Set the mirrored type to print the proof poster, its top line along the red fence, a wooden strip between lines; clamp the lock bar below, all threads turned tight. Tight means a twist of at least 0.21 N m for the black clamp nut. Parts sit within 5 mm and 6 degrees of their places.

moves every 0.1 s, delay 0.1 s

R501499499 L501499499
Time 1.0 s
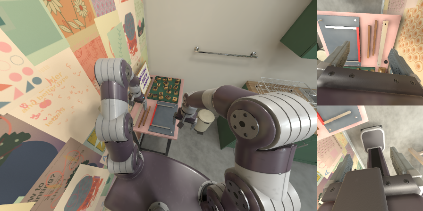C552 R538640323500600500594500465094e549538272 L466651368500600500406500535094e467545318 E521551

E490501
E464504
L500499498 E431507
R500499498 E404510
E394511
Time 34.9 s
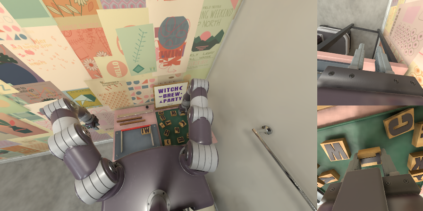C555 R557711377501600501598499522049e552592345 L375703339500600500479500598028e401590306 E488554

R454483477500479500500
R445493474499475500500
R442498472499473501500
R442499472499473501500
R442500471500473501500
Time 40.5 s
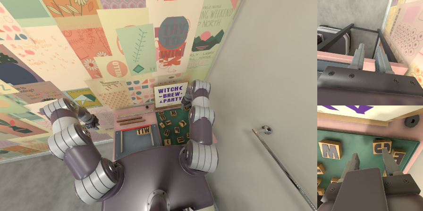C555 R570706393500600500590500544058e559600345 L375703339500600500479500598028e401589306 E488554

R515499507
hold
R500500499500500499500
hold
hold
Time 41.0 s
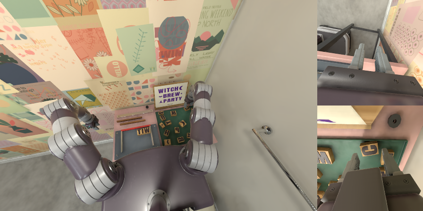C555 R574706395500600500592500540058e561603345 L376703339500600500479500598028e401589306 E488554

R500507499
R499515499
R499519498
R499519498
R500517498
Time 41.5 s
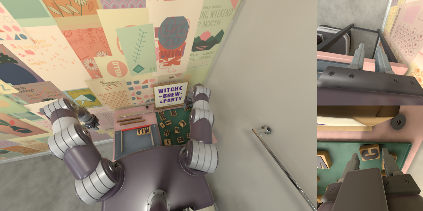C555 R574714395500600500592500540058e560610345 L376703339500600500479500598028e401589306 E488554

R500513499
R501506499
R500501499501501500460
R500499499500501500460
R500499499500500500490
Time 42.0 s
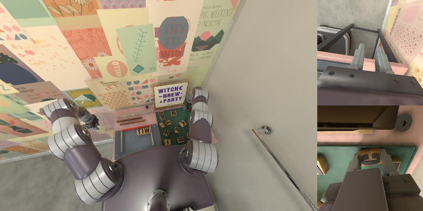C555 R574718395500600500592500539049e560614345 L376703339500600500479500598028e401589306 E488554

R500499499500500500490
R500499499500500500490
hold
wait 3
R500486499
R497474497501499500500
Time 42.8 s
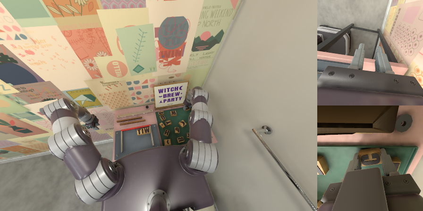C555 R574717395500600500592500539049e560615345 L376703339500600500479500598028e401589306 E488554

R482470489500494500500
R464476480499488500500
R451485473499484500500
R445494470499483500500
R443498468499482501500
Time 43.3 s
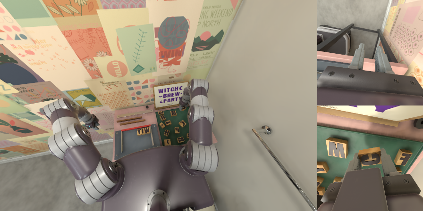C555 R555707386501600501582499557049e550593345 L376704339500600500479500598028e401590306 E488554

R443499468499481501500
R443499468500481501500
R443499468500481501500
R443499468499481501500
R443499468499481500500
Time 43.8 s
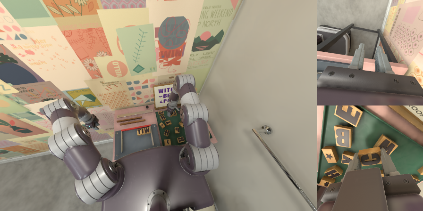C555 R528706371501600501561499579049e533586343 L376704339500600500479500598028e401590306 E488554

R443500468500481500500
R442499469500482501500
R443499468499482501500
R443499468499481501500
R443500468499481501500
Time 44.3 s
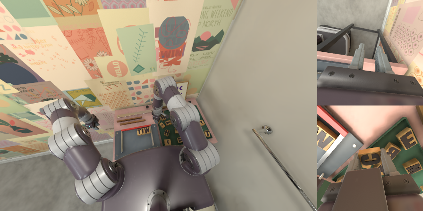C555 R498706356501600501532499595049e510584335 L376704339500600500479500598028e402590306 E488554

R443499468500481501500
R443499468500481501500
R443499468500481501500
R444499469499482501500
R447499470499483501500
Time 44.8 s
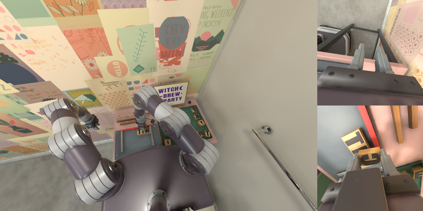C555 R465706339501600501495499600049e486586318 L376704339500600500479500598028e402589307 E488554

R458500476499486501500
R471500483500490501500
R485499491500494501500
hold
hold
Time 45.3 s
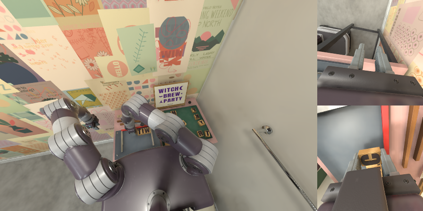C555 R452707332500600500479500598049e479589311 L376704339500600500479500598028e402589307 E488554

hold
hold
hold
R501505499
R501511499
R501517499
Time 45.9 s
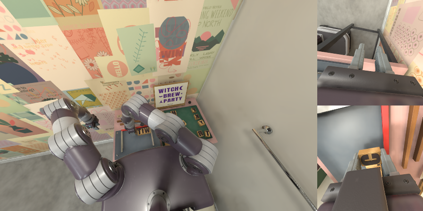C555 R451708332500600500480500598049e479591311 L376704339500600500479500598028e402589307 E488554

R502519500
R504515500
R505508500
R505503500
hold
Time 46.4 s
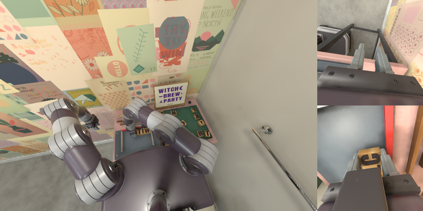C555 R452716332500600500480500598049e478597312 L376704339500600500479500598028e402589306 E488554

hold
R502499499500500500500
hold
R502499499500500500510
R502499499500500500506
hold
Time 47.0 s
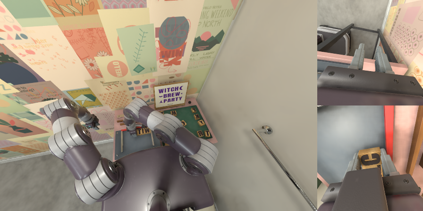C555 R453716332500600500480500598058e478597313 L376704339500600500479500598028e402589307 E488554

hold
R501497499
R501487499
R504477499500501500500
R522477500500506500500
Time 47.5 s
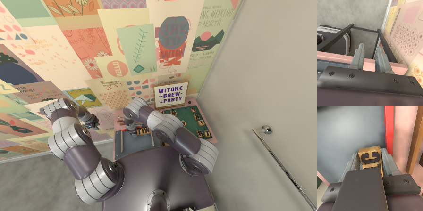C555 R453712332500600500480499598055e479592312 L376704339500600500479500598028e402589306 E488554

R542483500500511500503
R556491499500514500500
R561496499500515499500
R563499499500516499500
R564500498499516500500
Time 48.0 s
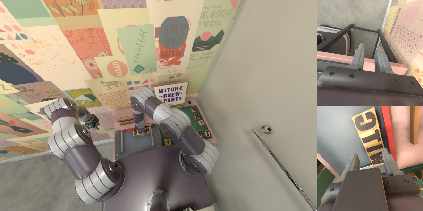C555 R473706332499600501498499600058e488583317 L376704339500600500479500598028e402590307 E488554

R564500498499516500500
R563500499500516499500
R562499500500516499500
R560499499500516499500
R547500498500512500500
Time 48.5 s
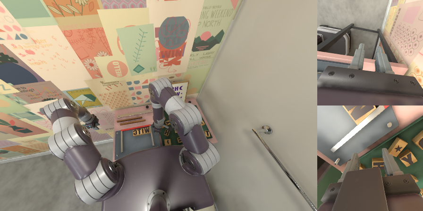C555 R509706331500600500530500595058e512580331 L376704339500600500479500598028e402590306 E488554

R532501498500508499500
R517500499500504499500
hold
hold
hold
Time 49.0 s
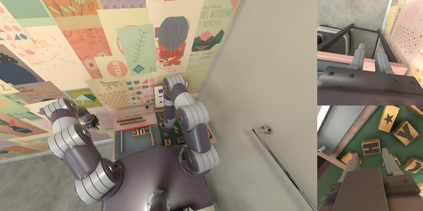C555 R520706331500600500540500592058e519580334 L376704339500600500479500598028e402590306 E488554

R501509501
R502518502
R502521501
R501520500
R501518499501501500500
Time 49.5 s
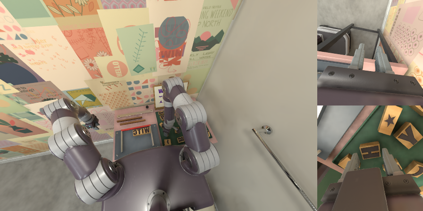C555 R520712332500600500540500592058e518586336 L376704339500600500479500598028e402590306 E488554

R501514499
R501508499
R500502500500500500460
R501499500500500500460
R501499499500500500490
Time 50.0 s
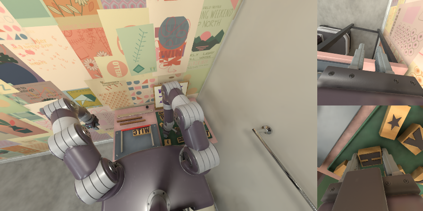C555 R520719332500600500541500591049e517593337 L376704339500600500479500598028e402590306 E488554

R501499499500500500490
R501499499500500500490
hold
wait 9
R501486499
R499474499500502500500
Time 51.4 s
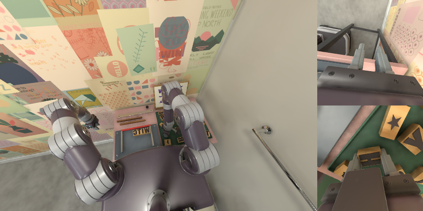C555 R520717331500600500541500591049e518590337 L376704339500600500479500598028e402590306 E488554

R488470499500511500500
R476474499500522500500
R467484499500531501500
R463494498500535501500
R461499498500536501500
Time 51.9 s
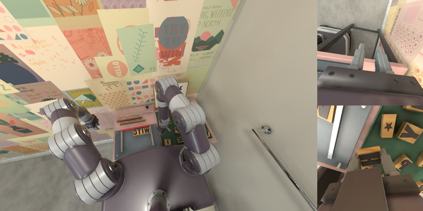C555 R510707331501600501569499572049e511580331 L376704339500600500479500598028e402590307 E488554

R461499499500537501500
R462499499500537501500
R464499499500535501500
R471499499500526500500
R479499500499518501500
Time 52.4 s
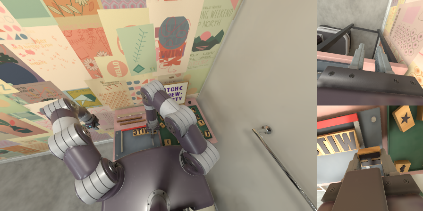C555 R490707331500600500599500516049e496580324 L376704339500600500479500598028e402590307 E488554

R485499501500513500500
R487499500500512500500
R488499499500512500500
R486499499500514499500
R477499499501522499500
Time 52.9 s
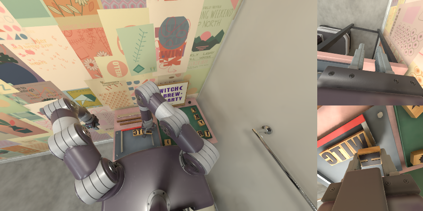C555 R482707331500600499599500489049e490581322 L376704339500600500479500598028e402589306 E488554

R467499499501531499500
R463499499501536500500
R462499498500536501500
R462499498500536501500
R463499497500537501500
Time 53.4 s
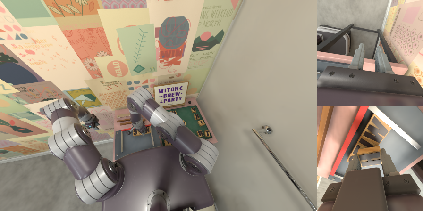C555 R463707331501600500575499433049e481585315 L376704339500600500479500598028e402589307 E488554

R463499498500537501500
R463499498500535501500
R468499498500531501500
R474499498500525501500
R486499499500515501500
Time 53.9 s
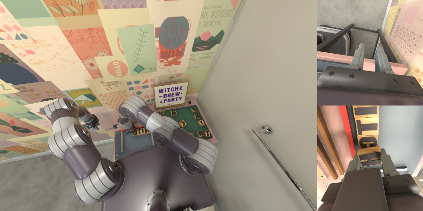C555 R446706330501600499528499404049e477590310 L376704339500600500479500598028e402589307 E488554

R496499499
hold
hold
hold
hold
R500506499
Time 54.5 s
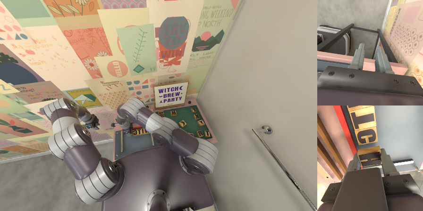C555 R443707330500600499520499402049e476592309 L376704339500600500479500598028e402589307 E488554

R499514500
R500520500
R501519500
R503515499
R505509500
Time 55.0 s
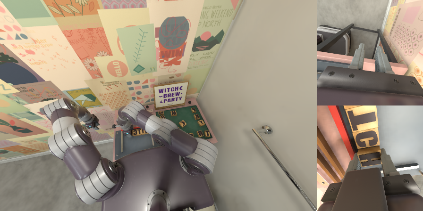C555 R443715330501600499520499402049e475600310 L376704339500600500479500598028e402589307 E488554

R504503500
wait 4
R502499499
hold
hold
R502499499500500500510
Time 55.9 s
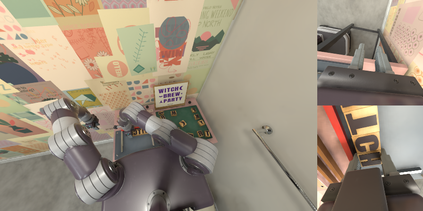C555 R444717330500600499520499402049e475601310 L376704339500600500479500598028e402589307 E488554

R502499499500500500506
hold
hold
hold
hold
hold
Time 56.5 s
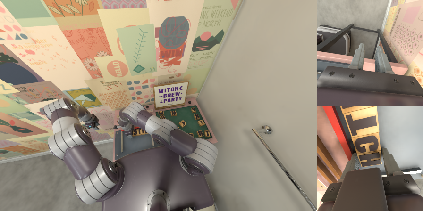C555 R444717330500600499520499402055e475601310 L376704339500600500479500598028e402589307 E488554

hold
R502491499
R501478499
R513473502501499500500
R535478507500497500500
